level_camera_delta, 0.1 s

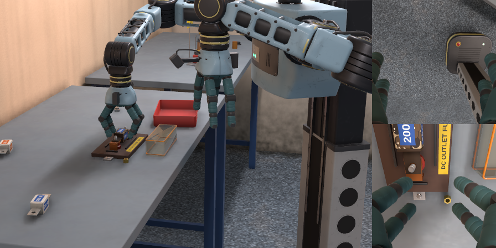R -179 542 1659, -1 100 0, 98 0 -22, 46, tips 19 -32 131, 19 31 131, -19 31 131, -19 -31 131. L 58 360 1233, 0 100 0, -24 0 97, 112, tips 19 66 131, 19 -66 131, -19 -66 131, -19 66 131. Base. Camera 1466, 0 30 95, 100 0 0

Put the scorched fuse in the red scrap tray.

R493497550501500499500t500500500i500500500m500500500r500500500 L500500500500500500500 B500500500
